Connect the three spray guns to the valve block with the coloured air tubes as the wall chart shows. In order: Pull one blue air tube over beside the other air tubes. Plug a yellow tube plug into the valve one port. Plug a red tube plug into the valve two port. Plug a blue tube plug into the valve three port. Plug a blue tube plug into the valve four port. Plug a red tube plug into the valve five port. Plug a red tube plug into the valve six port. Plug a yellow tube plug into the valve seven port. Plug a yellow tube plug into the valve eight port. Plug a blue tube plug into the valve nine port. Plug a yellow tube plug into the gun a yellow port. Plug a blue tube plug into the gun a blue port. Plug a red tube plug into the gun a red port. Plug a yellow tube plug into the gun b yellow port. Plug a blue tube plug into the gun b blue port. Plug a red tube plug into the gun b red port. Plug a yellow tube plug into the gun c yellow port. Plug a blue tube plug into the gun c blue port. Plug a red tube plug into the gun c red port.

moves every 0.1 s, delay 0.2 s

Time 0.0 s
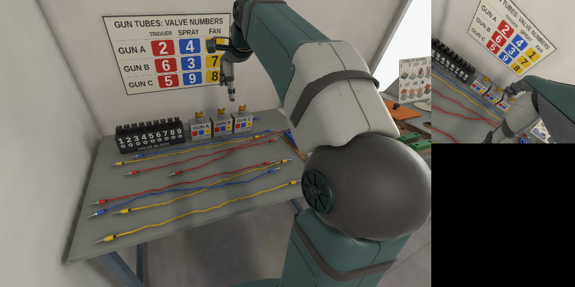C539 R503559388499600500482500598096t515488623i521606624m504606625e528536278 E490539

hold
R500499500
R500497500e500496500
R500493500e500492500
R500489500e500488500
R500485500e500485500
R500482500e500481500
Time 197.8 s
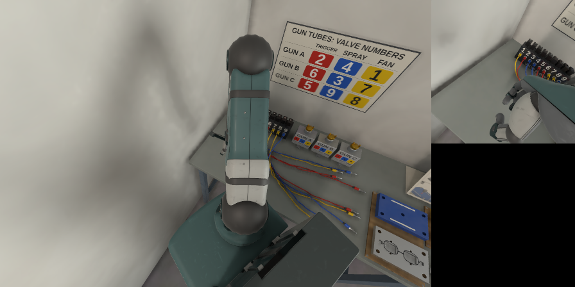C555 R504700377468593483544530585012t517528606i517566608m506543574e510556343 E463555

B501500513
R501500500500501500500 B496500510
R501500500 B486499518
R500500499500500500500 B473499532
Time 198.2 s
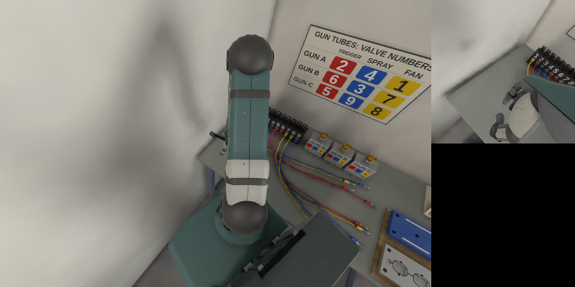C555 R504700377468593483544530585012t517528606i517566608m506543574e511556343 E463555

B462499539
R501499498 B452498548
B446498560
B442497567
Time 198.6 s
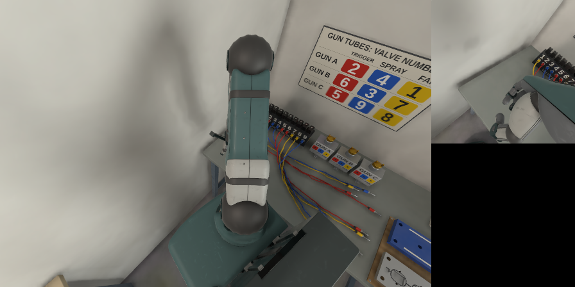C555 R504700377468593483544530585012t517528606i517566608m506543574e512557341 E463555

R500499499 B441497570
B442497570
B445498565
B452498559
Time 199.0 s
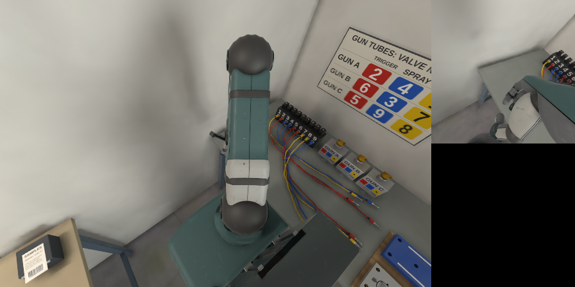C555 R504700377468593483544530585012t517528606i517566608m506543574e511556341 E463555

B461499549
B471500536
B482500521
R500501502
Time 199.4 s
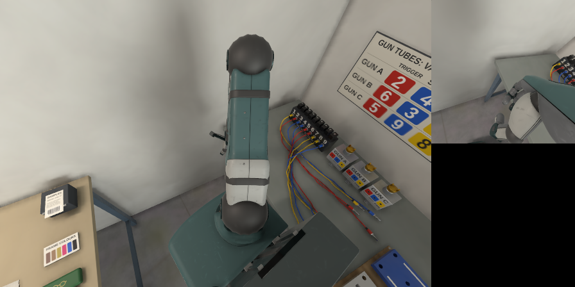C555 R504700377468593484544530585012t517528606i517566608m506543574e511556343 E463555

B500500499
B501500492
R500500500 B500500485
B500500478
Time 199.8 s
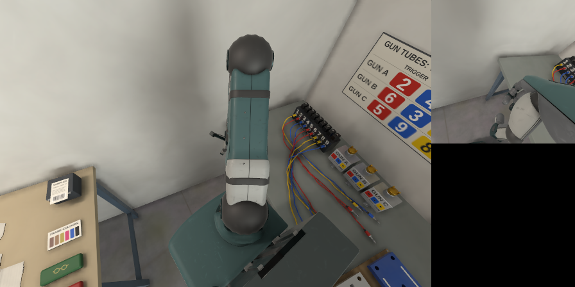C555 R504700377468593483544530585012t517528606i517566608m506543574e512557343 E463555

B500500470
R500500501 B500500464
B500500457
R501500500 B500500451
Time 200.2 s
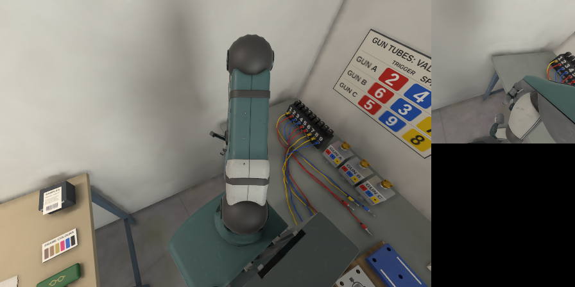C555 R504700377468593483544530585012t517528606i517566608m506543574e512556343 E463555

B500500446
B500500441
R500500500 B500500436
B500500431
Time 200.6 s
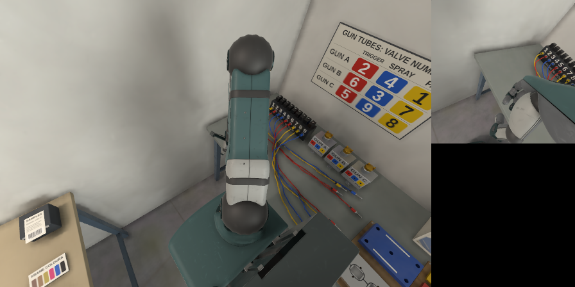C555 R505700377468593483544530585012t517528606i517566608m506543574e513557343 E463555

R501500500 B499500427
B499500423
B500500420
B500500417
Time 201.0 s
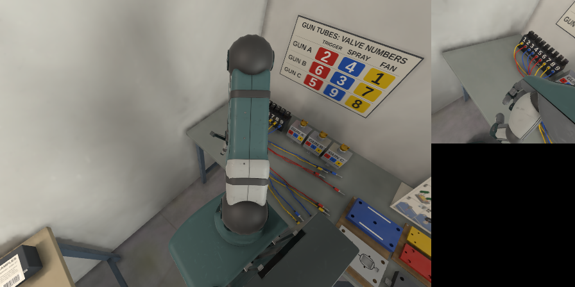C555 R505700377468593483544530585012t517528606i517566608m506543574e514557343 E463555

R500500500 B500500416
B499500413
B500500412
B500500411
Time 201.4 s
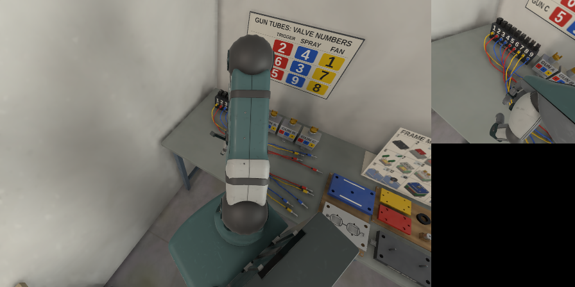C555 R505700377468593483544530585012t517528606i517566608m506543574e514556343 E463555

B500500411
B499500411
B499500412
B500500414
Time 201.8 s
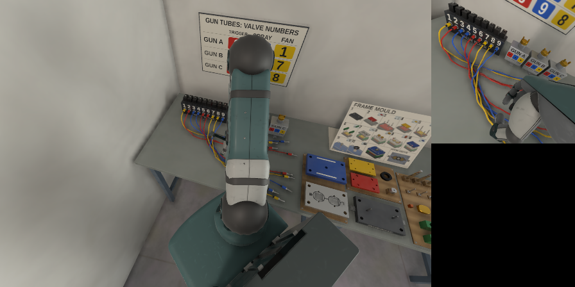C555 R505700377468593483544530585012t517528606i517566608m506543574e514556343 E463555

B500500416
B500500418
B499500421
B499500424
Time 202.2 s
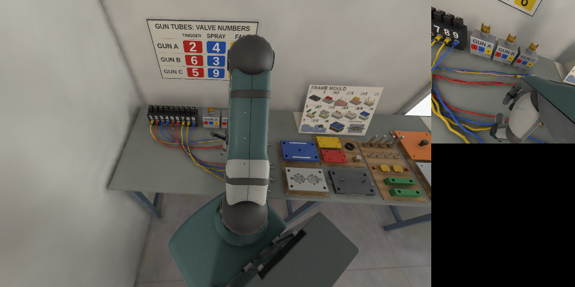C555 R505700377468593483544530585012t517528606i517566608m506543574e514557343 E463555

B500500428
B500500432
B500500437
B500500442
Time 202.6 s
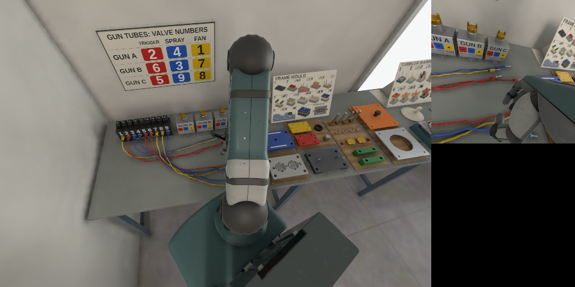C555 R505700377468593483544530585012t517528606i517566608m506543574e513557343 E463555

B500500448
B500500453
B499500459
R500500500 B500500465
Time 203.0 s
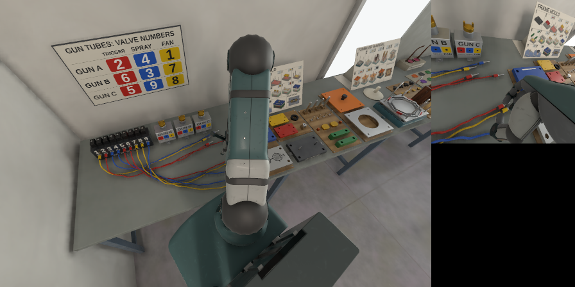C555 R505700377468593483544530585012t517528606i517566608m506543574e513557343 E463555

B500500472
R499500500 B500500478
B500500485
B500500491
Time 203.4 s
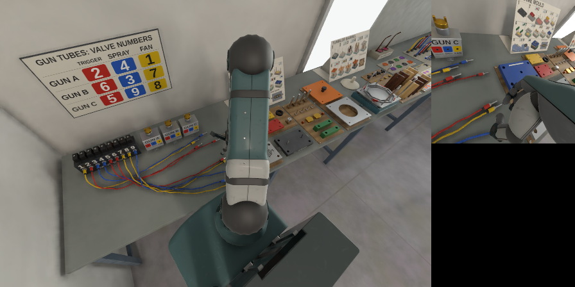C555 R505700377468593483544530585012t517528606i517566608m506543574e512557343 E463555

hold
hold
hold
E507501
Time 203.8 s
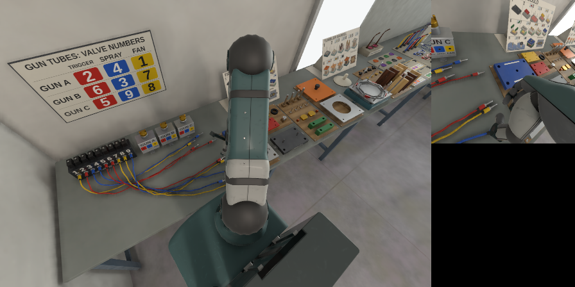C555 R504700377468593483544530585012t517528606i517566608m506543574e511557343 E463555

E529504
E560509
E586513
E594515
E579512
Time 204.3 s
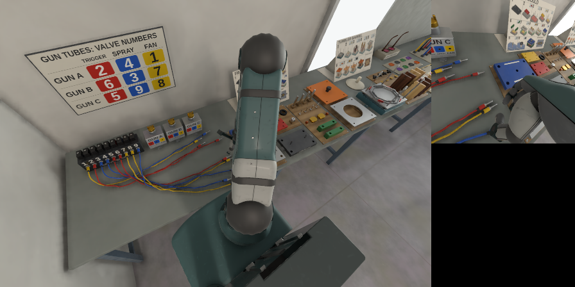C556 R524700375466593488555530578012t517528606i517566608m506543574e527556340 E471556

hold
hold
hold
hold
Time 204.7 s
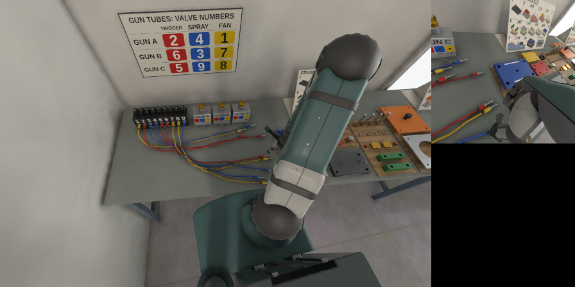C559 R567699359464593499576530557012t517528606i517566608m506543574e558555325 E489559

hold
hold
hold
R497502506500495498500
R493505513501489496500
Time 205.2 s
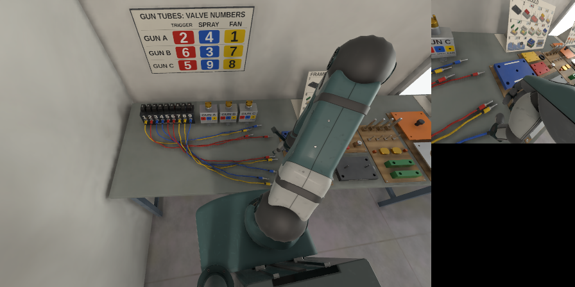C559 R568699358464593499577530556012t517528606i517566608m506543574e559555324 E490559

R489509522501483494500
R485511528502478492500
R483513531502476491500
R482513533503475490500
